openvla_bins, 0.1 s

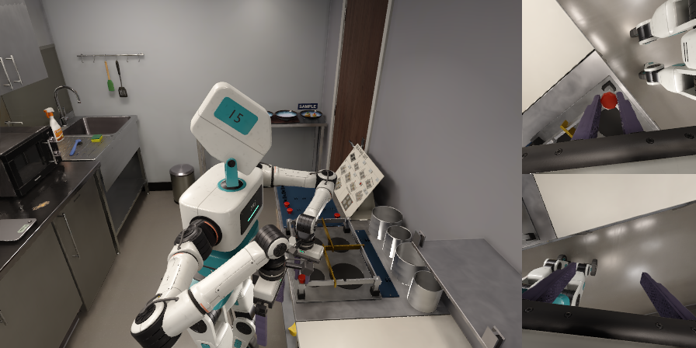R 27 381 846, 1 88 47, -35 45 -82, 128. L 159 400 1230, 1 88 48, -88 -22 42, 31. Base. Camera 1046, -1 -88 -47

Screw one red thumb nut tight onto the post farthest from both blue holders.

128 128 128 128 128 128 255 128 128 128 128 165 148 2 128 128 128
